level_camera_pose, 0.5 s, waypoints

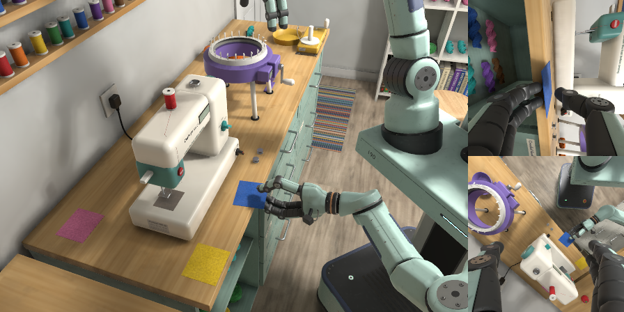R 52 345 964, 0 100 0, 42 0 -91, 152, tips 0 -92 177, 15 90 178, -15 90 178. L 60 804 750, -92 19 35, -18 -98 6, 22, tips 0 28 177, 15 -17 178, -15 -17 178. Camera 807, -3 65 76, 100 4 0
R513586491500600500542500409152t500500500i500500500m500500500 L515701438408519535482402506022t500500500i500500500m500500500

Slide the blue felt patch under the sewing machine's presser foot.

L515701438404506527495400502012t500492499i500503499m500503499
